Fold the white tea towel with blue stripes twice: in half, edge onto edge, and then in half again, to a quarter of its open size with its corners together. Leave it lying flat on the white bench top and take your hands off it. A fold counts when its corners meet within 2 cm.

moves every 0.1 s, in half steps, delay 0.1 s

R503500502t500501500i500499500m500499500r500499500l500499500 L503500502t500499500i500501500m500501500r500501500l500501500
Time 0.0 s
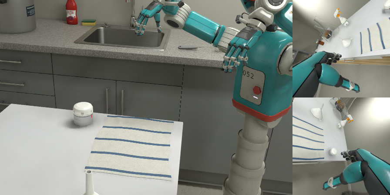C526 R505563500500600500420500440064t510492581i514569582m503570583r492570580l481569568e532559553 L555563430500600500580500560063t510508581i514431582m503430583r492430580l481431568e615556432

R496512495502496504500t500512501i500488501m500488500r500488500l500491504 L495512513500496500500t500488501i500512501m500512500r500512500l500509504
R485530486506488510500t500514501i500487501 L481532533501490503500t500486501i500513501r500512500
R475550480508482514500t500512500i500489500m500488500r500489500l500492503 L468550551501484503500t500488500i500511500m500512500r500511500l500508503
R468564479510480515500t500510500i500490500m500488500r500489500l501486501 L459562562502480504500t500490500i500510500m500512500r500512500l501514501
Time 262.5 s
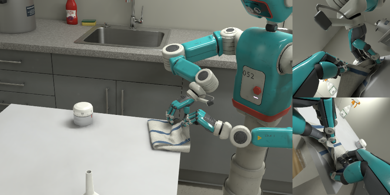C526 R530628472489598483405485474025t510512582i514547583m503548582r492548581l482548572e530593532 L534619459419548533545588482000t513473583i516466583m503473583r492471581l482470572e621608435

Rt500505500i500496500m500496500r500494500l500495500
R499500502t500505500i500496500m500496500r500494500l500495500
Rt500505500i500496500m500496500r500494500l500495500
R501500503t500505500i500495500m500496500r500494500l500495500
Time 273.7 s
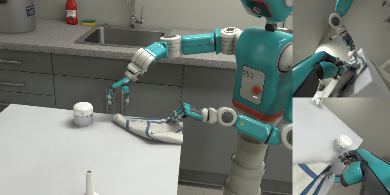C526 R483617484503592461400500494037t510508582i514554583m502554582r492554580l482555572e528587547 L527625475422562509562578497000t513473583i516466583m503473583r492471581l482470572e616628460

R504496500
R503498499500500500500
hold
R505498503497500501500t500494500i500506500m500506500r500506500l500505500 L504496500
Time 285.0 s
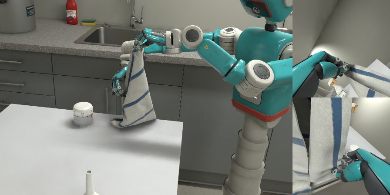C526 R487611488531584455418500443011t510520582i514540583m502541582r492540580l482559572e529586553 L495568475429570509570571496000t513473583i516466583m503473583r492471581l482470572e579581455

Rt500504500i500495500m500495500r500495500
R505498499t500504500i500495500m500495500r500495500
Rt500504500i500495499m500495500r500495500
Rt500504500i500494498m500495500r500495500
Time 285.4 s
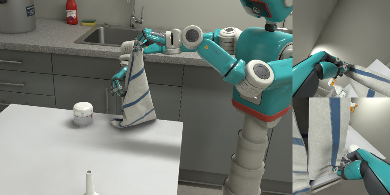C526 R487611488531584455418500443001t510524582i514534583m502535583r492533580l482559572e529586553 L495568475429570509570571496000t513473583i516466583m503473583r492471581l482470572e579581455

Rt500505500m500495500r500495500
Rt500506500m500495500
Rt500508499
Rt500509498
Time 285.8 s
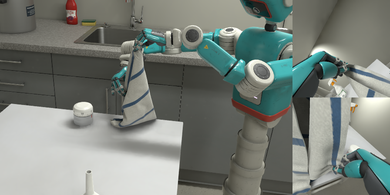C526 R487611488531584455418500443000t510525583i515533583m502529583r492528581l482559572e529586553 L495568475429570509570571496000t513473583i516466583m503473583r492471581l482470572e579581455

hold
Rt501511497i498497499m501498499l500499500
Rt502517495i498494498m501496498
Rt503521492i498491496m501495497l500498500
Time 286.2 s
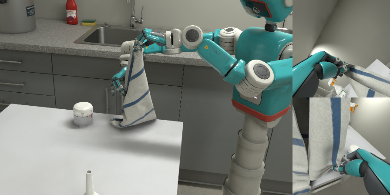C526 R487611488531584455418500443000t509527583i515535583m502529584r492528580l482558572e529586553 L495568475429570509570571496000t513473583i516466583m503473583r492471581l482470572e579581455

R506498501
Rl500498500
Rt502519492i498489496
Rl500498500
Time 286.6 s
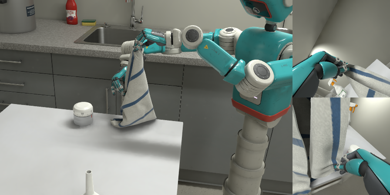C526 R487611488531584455418500443000t510529583i515536584m504528583r492528580l482556572e529586553 L495568475429570509570571496000t513473583i516466583m503473583r492471581l482470572e579581455

hold
Rl500498500
hold
Rl500498500
